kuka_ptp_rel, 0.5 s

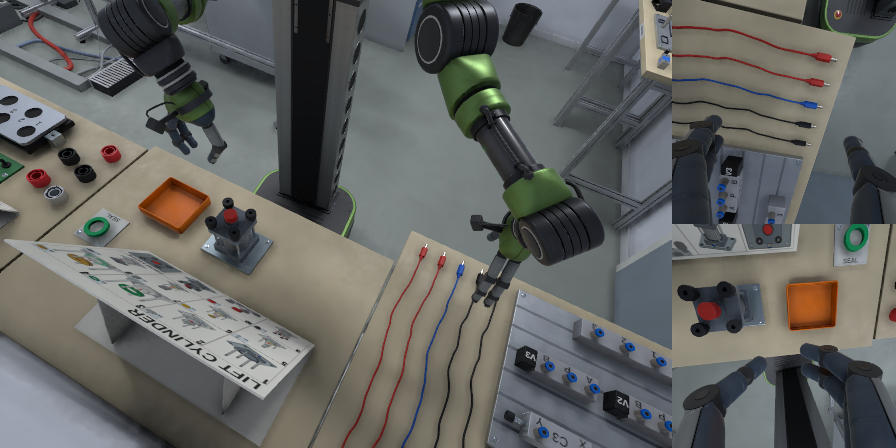R joints -21 5 102 32 -88 121, 471 -12 200, 0 -6 -100, -10 -99 6, 36, tips 0 -27 146, 12 26 146, -12 26 146. L joints 41 33 51 -27 -113 -45, 444 595 138, 0 0 -100, -100 0 0, 126, tips 0 75 145, 12 -74 147, -12 -74 147. Torso joints 845. Base. Camera 876 374 726, -56 -12 -82, -36 93 10

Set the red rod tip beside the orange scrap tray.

R: PTP_REL {A1 0.37, A2 -0.55, A3 0.79, A4 0.23, A5 -0.22, A6 -0.24}
R: GRIP(36.1)
L: PTP_REL {A1 -0.12, A2 -1.05, A3 2.23, A4 -0.19, A5 -0.92, A6 -0.36}
SET_base({forward 61.9, left 94.2, turn_left 0.05})
